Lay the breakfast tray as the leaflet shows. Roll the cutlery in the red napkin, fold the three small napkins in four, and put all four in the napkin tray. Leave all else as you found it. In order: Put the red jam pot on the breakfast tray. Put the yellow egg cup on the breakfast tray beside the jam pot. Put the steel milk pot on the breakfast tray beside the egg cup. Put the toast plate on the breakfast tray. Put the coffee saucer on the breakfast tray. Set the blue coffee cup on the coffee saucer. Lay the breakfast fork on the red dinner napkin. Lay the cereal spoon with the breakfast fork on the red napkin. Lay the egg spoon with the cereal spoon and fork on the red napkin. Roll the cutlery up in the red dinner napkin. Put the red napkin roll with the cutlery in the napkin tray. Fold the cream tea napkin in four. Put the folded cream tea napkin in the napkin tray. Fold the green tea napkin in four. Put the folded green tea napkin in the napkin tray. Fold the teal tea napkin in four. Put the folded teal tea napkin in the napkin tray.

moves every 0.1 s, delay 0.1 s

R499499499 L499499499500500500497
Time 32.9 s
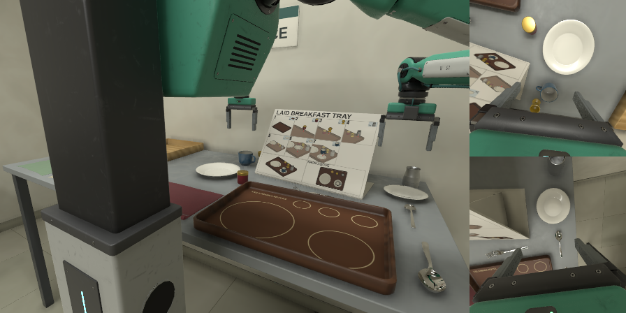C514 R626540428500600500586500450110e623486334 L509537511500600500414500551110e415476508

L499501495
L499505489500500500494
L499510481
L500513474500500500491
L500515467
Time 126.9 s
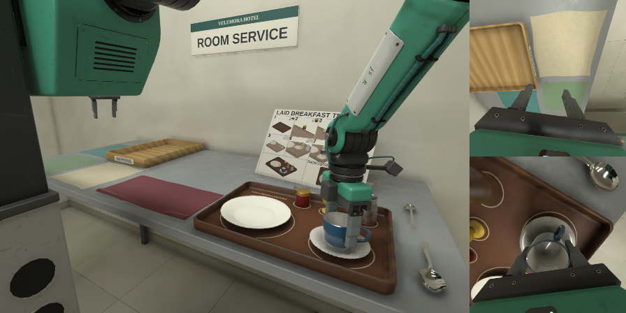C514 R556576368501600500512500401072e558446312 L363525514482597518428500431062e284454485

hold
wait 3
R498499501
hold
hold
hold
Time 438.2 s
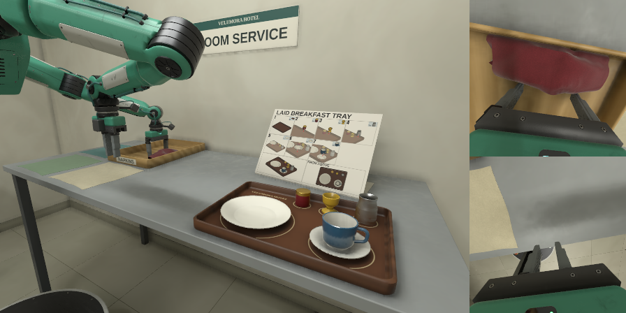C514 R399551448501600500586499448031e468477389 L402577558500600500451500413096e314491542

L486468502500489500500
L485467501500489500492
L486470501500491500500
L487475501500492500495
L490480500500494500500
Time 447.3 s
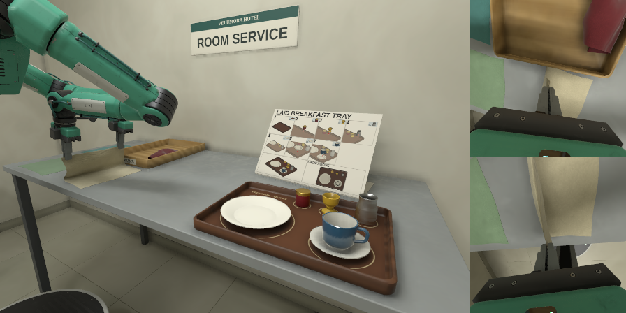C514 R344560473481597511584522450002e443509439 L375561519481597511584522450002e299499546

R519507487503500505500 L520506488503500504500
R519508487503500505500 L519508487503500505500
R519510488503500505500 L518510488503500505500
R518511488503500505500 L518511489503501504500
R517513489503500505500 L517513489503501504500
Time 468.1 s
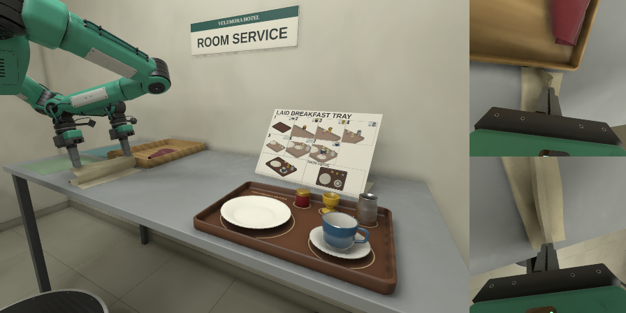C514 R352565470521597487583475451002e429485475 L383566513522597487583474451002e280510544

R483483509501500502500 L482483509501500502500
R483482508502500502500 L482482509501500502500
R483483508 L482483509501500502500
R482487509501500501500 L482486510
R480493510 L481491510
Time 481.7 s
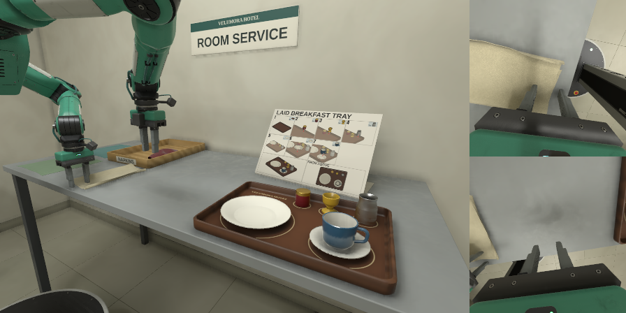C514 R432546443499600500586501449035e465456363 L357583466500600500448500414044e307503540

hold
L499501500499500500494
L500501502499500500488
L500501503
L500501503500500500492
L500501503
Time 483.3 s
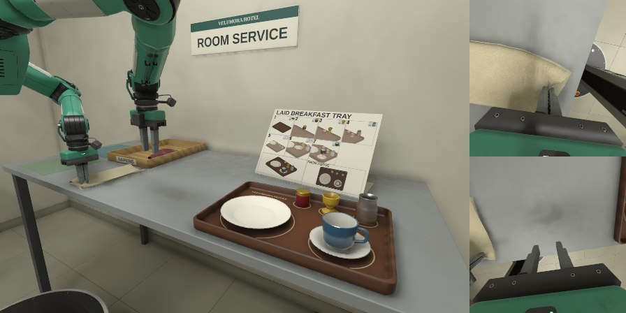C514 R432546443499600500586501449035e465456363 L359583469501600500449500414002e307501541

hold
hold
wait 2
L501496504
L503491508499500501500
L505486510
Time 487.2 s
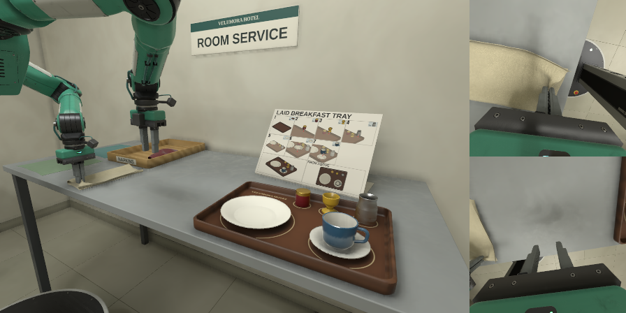C514 R432546443499600500586501449035e465456363 L358581466500600500449500414002e308501541

hold
L499499500500500500518
hold
hold
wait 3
L500493501500500500505
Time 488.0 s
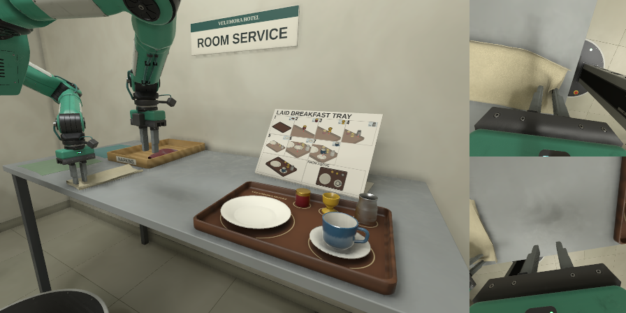C514 R432546443499600500586501449035e465456363 L358581466500600500449500414020e308501541

L502487502500500500511
L506486503
L508489504500500499505
L510493504
L509497504500500500500
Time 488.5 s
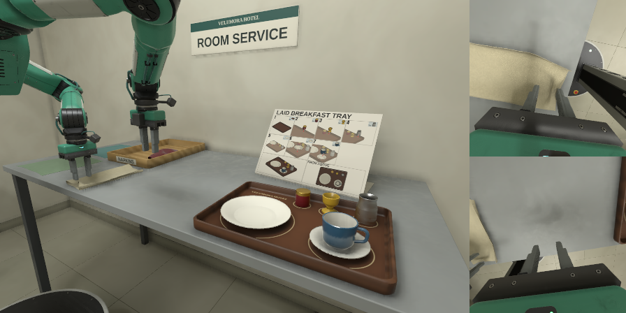C514 R432546443499600500586501449035e465456363 L361576468501600500449500414036e309498542

L506499503
hold
hold
hold
L497506498
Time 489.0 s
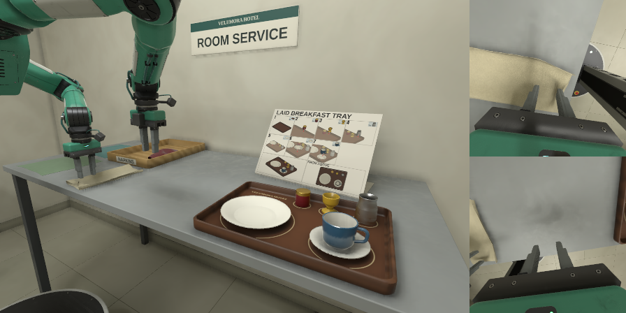C514 R432546443499600500586501449035e465456363 L363576469500600500449500414036e310497542

L496513497
L496514497
L498511498501501500500
L498509499
L498508499500500500500
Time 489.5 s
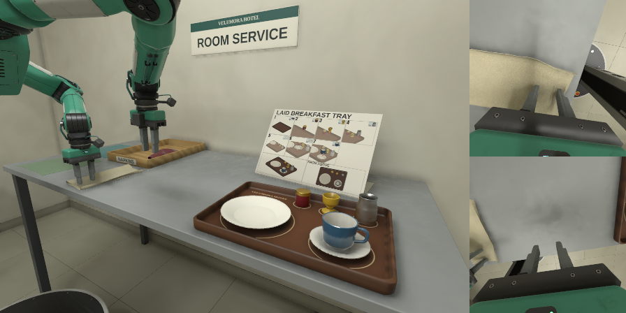C514 R432546443499600500586501449035e465456363 L362582468500600500448500415036e310501540

L499505500
L499502500
hold
hold
L500502501500500500493
L500502502500500500490
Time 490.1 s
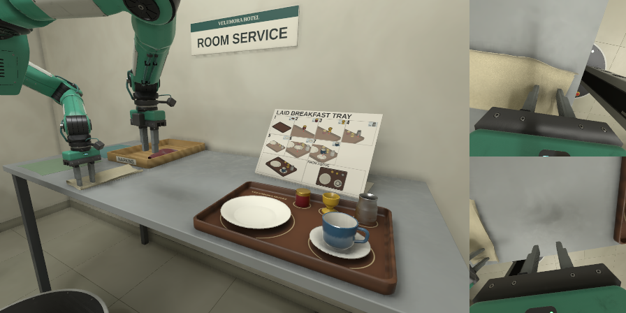C514 R432546443499600500586501449035e465456363 L362583468500600500448500414029e309501539

L500502503500500500494
L500502503500500500490
L500502503
L500502503500500500495
L501502504
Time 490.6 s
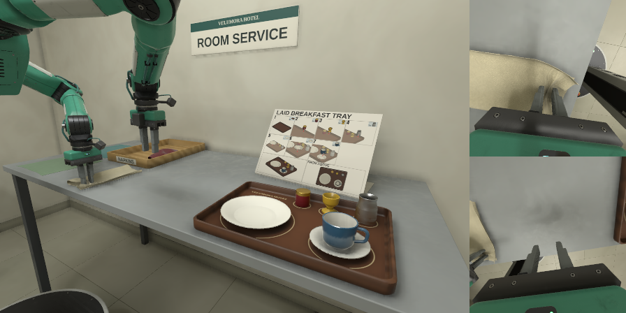C514 R432546443499600500586501449035e465456363 L363583469500600500448500415011e309501540

L501502504500500500496
L500502503
L500502503500500499495
L500502503
L500502503
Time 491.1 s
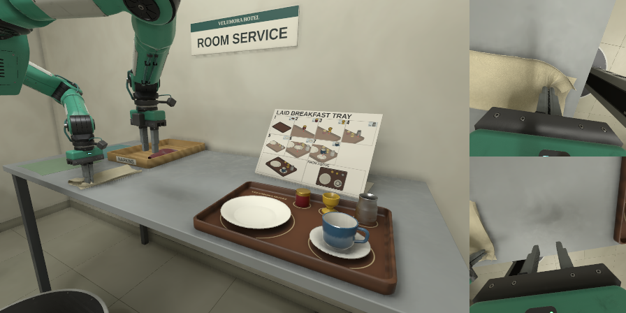C514 R432546443499600500586501449035e465456363 L364583470500600500448500415002e309500540

hold
hold
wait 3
L501497504
L502492506500500501500
L503488507499500501500
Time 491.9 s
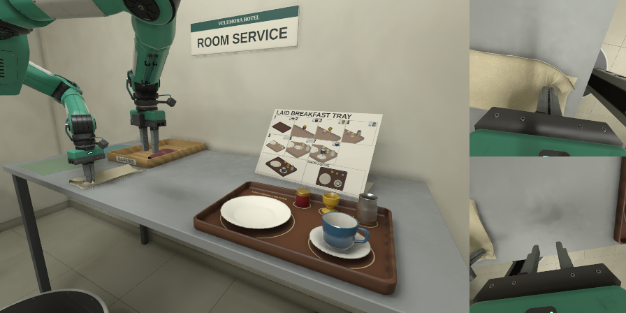C514 R432546443499600500586501449035e465456363 L365582472500600499448499415002e309499541

L503486507
L503486507499500500500
L503487507499500501500
L503488507e501489505
L502490505499500500500e501490504
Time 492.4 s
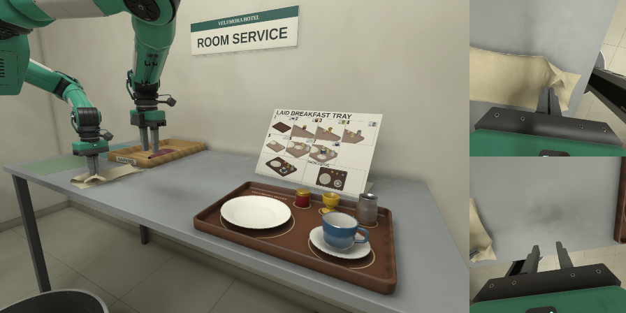C514 R432546443499600500586501449035e465456363 L367575476498600498448497414002e309494544

L500494502499500500500
hold
L499499500
hold
L499500499
L496502494501500499500
L494506490502500499500
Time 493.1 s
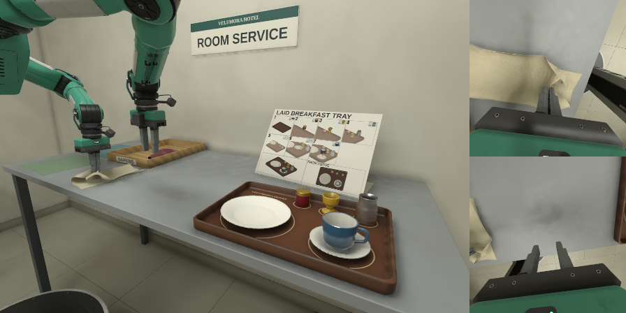C514 R432546443499600500586501449035e465455363 L367574476498600497448497414002e309493544

L493508487502500499500
L492509486502500499500
L492509486
L493509487
L494509488
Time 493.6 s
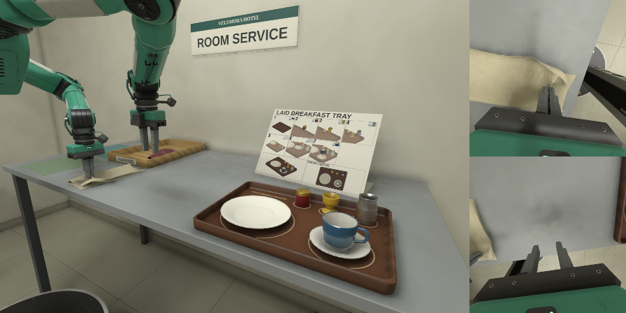C514 R432546443499600500586501449035e465455363 L364579470500600500448500414002e311498541

L495508490
L497504494
hold
L499500499
hold
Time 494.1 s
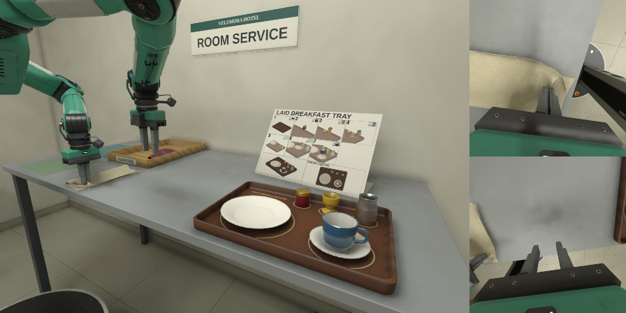C514 R432546443499600500586501449035e465455363 L363581466500600500448500414002e311500539

hold
L499500500500500500520
hold
hold
L498499499
hold
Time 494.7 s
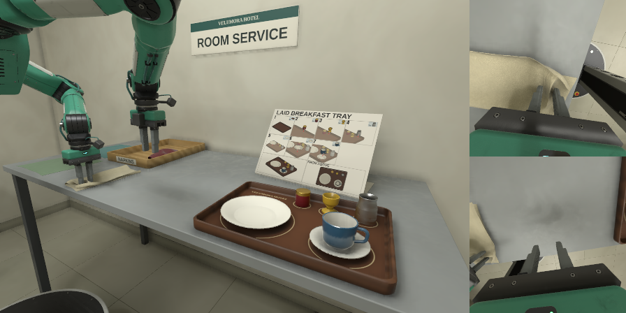C514 R432546443499600500586501449035e465455363 L363581466500600500448500414022e311500539

hold
L499499500
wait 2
R497499500500504499500 L499494500
R496500500500508499500 L499488501500500500503
R494500501500511500500 L498482502
R493501501500514500500 L498479502500499499500
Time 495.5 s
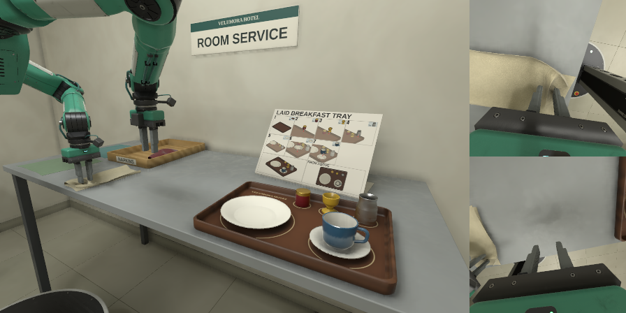C514 R431546443500600500582500443035e465456364 L363578467500600500448500414025e311498540

R492501501500517500500 L497479503500497499500
R492501501500519500500 L496483503500493500503
R491500502500520500500 L495489503500489501500
R491501501500519500500 L495495502500487500500
R491501501500519500500e503500509 L495497503500486500500
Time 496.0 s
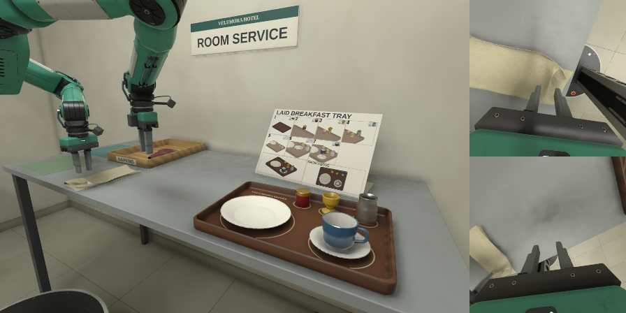C514 R427547444500600500559500420035e467457367 L361570468500600500459500409028e308497543

R492501501500520500500 L494498503500486500500
R492501502500520500500 L493498503500486500500
R491501501500519500500 L494497502501486500503
R491501501500519500500 L495497503501486500500
R491501501500520500500 L494497503500486500500
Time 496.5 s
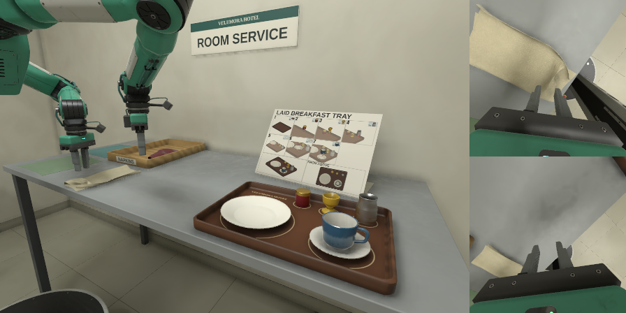C514 R423548445500600500524500403035e468458371 L359569470500600500486500401031e304500543

R491501501500520500500 L494498503500486500500
R491501502500519500500 L494497502500486500500
R491501501500519500500 L494497503500486500500
R491501501500520500500 L494497503500486500504e492502502
R492501501500519499500 L494498503500486500500
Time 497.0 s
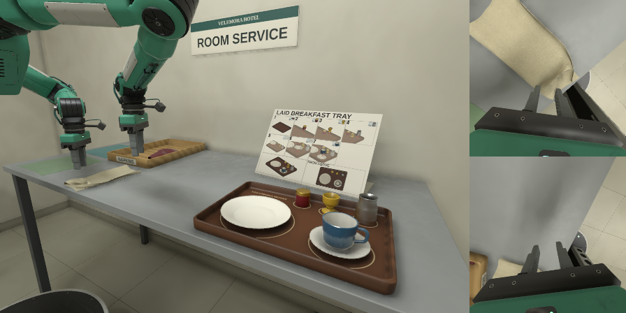C514 R420549446500600500492500400035e469460375 L356568472500600500509500400031e299503544

R492501501500519500500 L494497503500486500500
R491501501500520500500 L494498503500486500500
R491501502500520500500e502502510 L494497503501486500500
R491501502500519500500 L494497502500486500500
R491501502500519500500 L494497502500486500500
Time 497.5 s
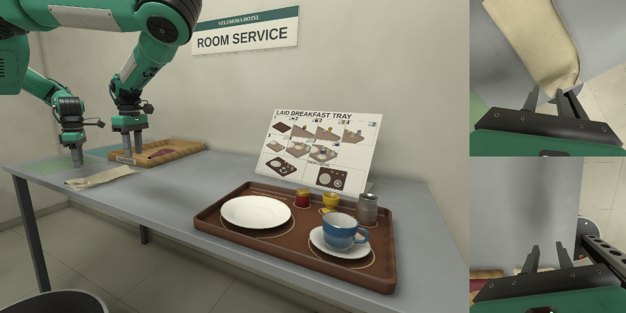C514 R415550447500600500454500411035e469462379 L354567473500600500537500407035e294505544

R491501501500520500500 L494498503500486500500
R491501501500520500500 L495497503500486500500
R491501501500519499500 L495497503500486500500
R491501501500519499500 L494498503501486500500
R492501501500520500500 L494498503501486500500
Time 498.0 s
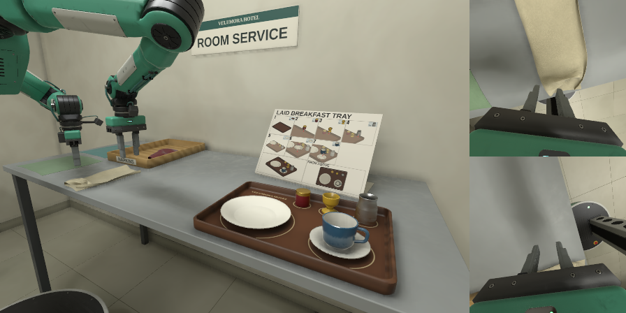C514 R412551448500600500429500430035e470465383 L352566475500600500557500418035e289508543

R492501501500519500500 L494497502500486500500
R491501501500519500500 L494497503500486500500
R491501502501520500500e501503509 L494498503500486500500
R492501501500520500500 L494498503500487500500
R492501501500519499500 L494497503500486500500
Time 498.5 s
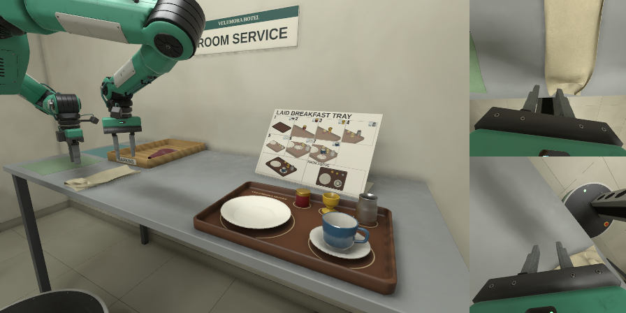C514 R408552449500600500407500463035e470468386 L349565477500600500578500437035e284512543

R491501501500519499500 L494497503500486500500
R491501501500519500500 L494497502500486500500
R491501502500520500500 L494497502500486500500e492502499
R491501501500520500500 L494497503500486500500
R491501501500519500500 L495498504501486500500
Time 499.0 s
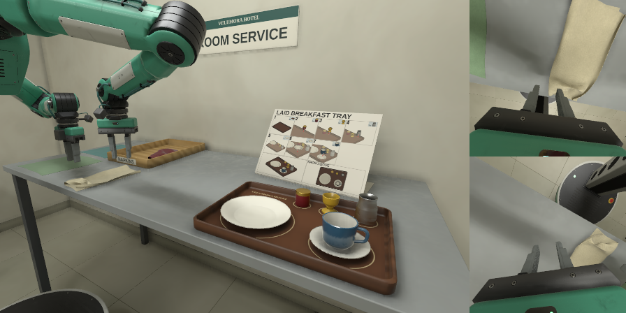C514 R404553450500600500400500495035e470472390 L347563478500600500590500457035e279514542

R491501501500519500500 L494498503501486500500
R491501501500519500500 L494497502500486500500
R492501502500519500500 L494497503500486500500
R492501502500519499500 L494497503500486500500
R491501501500520499500 L494498502500487500500
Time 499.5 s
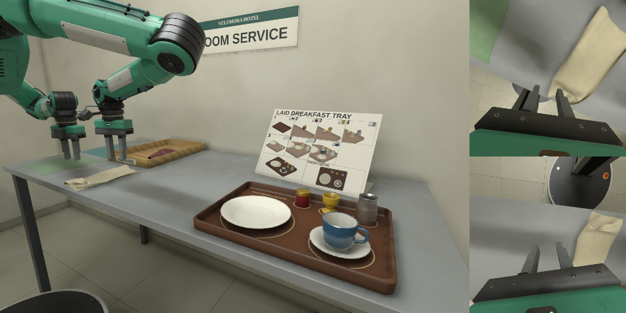C514 R400554451500600499404500529035e469476393 L344562480499600500598501481035e274517540

R490501501500520500500e499507507 L495498503500486500500
R491501501500519500500e499506507 L494498503500486500500
R492502501500519500500e498507507 L494497503500486500500
R491502501500520500500 L494497503500486500500
R492501502501519500500 L494497502500486500500
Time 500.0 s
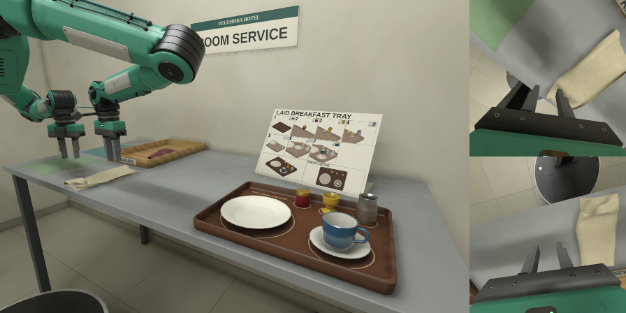C514 R396555451500600499421500561035e468481396 L342561482499600500600501507035e269519538

R491501502501519499500 L494497502500486500500
R491501501500519499500 L494498503501486500500
R491501501500520500500 L495498503501486500500
R492501501500520500500 L495497503500486500500
R492501501500519500500 L494497503500486500500e492501499
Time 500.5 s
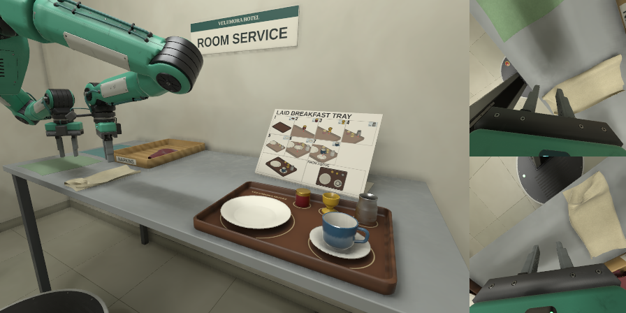C514 R392556453500600500448500585035e466486398 L340560483499600500595501532035e265522536

R491501501500519500500 L494498503500486500500
R491502501500519500500e497508507 L494498502500486500500
R492502501500519500500 L494497502500487500500
R492501502500519500500 L495497503500487500500
R492501501500520500500 L495498502500486500500
